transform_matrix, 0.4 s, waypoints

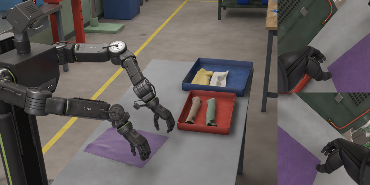R 700 -72 867, 2 0 -100, 100 3 2, 38, tips 12 14 104, 18 65 105, 3 65 105, -11 65 102, -23 67 92. L 693 142 867, 2 0 -100, -100 -2 -2, 38, tips 12 -14 104, 18 -65 105, 3 -65 105, -11 -65 102, -23 -67 92. Base. Camera 1396 -1173 1757, -48 77 -43, 86 51 -5
right matrix: -0.030 0.999 0.018 0.700 1.000 0.031 -0.004 -0.072 -0.004 0.018 -1.000 0.867; gripper: 0.038; thumb: 0.012 0.014 0.104; index: 0.018 0.065 0.105; middle: 0.003 0.065 0.105; ring: -0.011 0.065 0.102; little: -0.023 0.067 0.092
left matrix: 0.025 -0.999 0.022 0.693 -1.000 -0.025 0.002 0.142 -0.001 -0.022 -1.000 0.867; gripper: 0.038; thumb: 0.012 -0.014 0.104; index: 0.018 -0.065 0.105; middle: 0.003 -0.065 0.105; ring: -0.011 -0.065 0.102; little: -0.023 -0.067 0.092
base: 0.000 0.000 0.000

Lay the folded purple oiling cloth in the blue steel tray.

right matrix: -0.024 1.000 0.018 0.697 1.000 0.024 0.001 -0.074 0.001 0.018 -1.000 0.832; gripper: 0.037; index: 0.018 0.064 0.105; middle: 0.003 0.064 0.105; little: -0.023 0.066 0.092
left matrix: 0.025 -0.999 0.022 0.690 -1.000 -0.025 0.002 0.139 -0.001 -0.022 -1.000 0.832; gripper: 0.037; index: 0.018 -0.064 0.105; middle: 0.003 -0.064 0.105; little: -0.023 -0.066 0.092
base: 0.000 0.000 0.001
